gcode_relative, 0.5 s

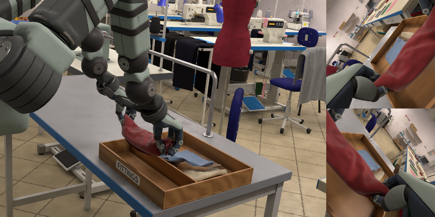R 476 -102 933, 2 0 -100, 100 4 2, 0, tips 13 35 103, 18 48 105, 3 48 105, -11 44 102. L 478 97 936, 2 -1 -100, -100 4 -2, 0, tips 13 -35 104, 17 -47 106, 3 -47 105, -11 -42 102. Base. Camera -150 -879 1354, 59 75 -30, 80 -59 9

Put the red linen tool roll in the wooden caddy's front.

T1 G91 G1 X0.0 Y0.0 Z0.0 A0.0 B0.0 C0.0 S0.0
M100 (base) 0.0 -10.7 0.0
